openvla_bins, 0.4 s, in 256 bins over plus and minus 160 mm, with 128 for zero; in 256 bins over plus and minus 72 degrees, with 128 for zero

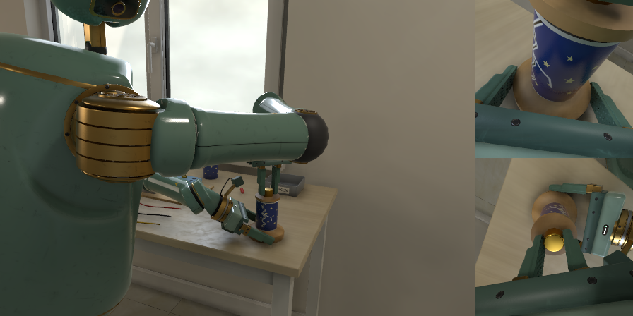R 81 83 989, -2 96 27, -93 8 -35, 27. L 75 196 1021, 86 46 22, 10 28 -96, 98. Base. Camera 477, 3 -96 -27

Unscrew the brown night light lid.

128 128 127 129 46 105 0 128 128 128 128 128 128 205 128 128 128
